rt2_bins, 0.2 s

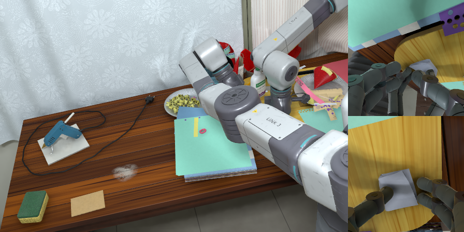R 420 -184 51, 4 -7 -100, -56 82 -8, 31, tips 0 -25 145, 12 22 147, -12 22 146. L 500 -152 99, -59 5 -81, 10 -99 -13, 13, tips 0 16 146, 12 -15 146, -12 -15 146. Camera 24 723 917, 53 -58 -62, -80 -58 -14

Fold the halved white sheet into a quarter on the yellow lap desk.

0 127 130 128 128 128 128 194 128 128 128 128 128 128 128 128 128 128 128 128 128 128 128 227 128 128 128 128 128 128 128 128 128
